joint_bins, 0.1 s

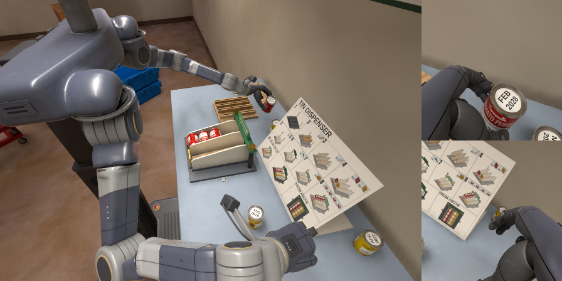R joints 93 46 -51 95 -104 87 155, 415 -444 215, 12 23 -97, 97 16 16, 81, tips 15 -1 125, 23 94 126, 7 95 125, -10 40 66, -22 39 59. L joints 51 62 -99 85 9 -46 118, 646 214 124, 49 -40 -78, -74 -66 -13, 47, tips 15 -14 124, 23 -76 125, 6 -75 125, -10 -41 57, -22 -41 51. Torso joints 672. Base. Camera 247 -596 720, 9 71 -69, 98 -17 -5

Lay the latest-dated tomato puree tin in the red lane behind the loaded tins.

125 122 128 125 123 117 136 215 128 128 128 128 128 128 128 128 128 128 128 128 128 128 128 132 138 124 144 136 114 120 86 128 128 128 128 128 128 128 128 128 128 128 128 128 128 128 128 128 128 128
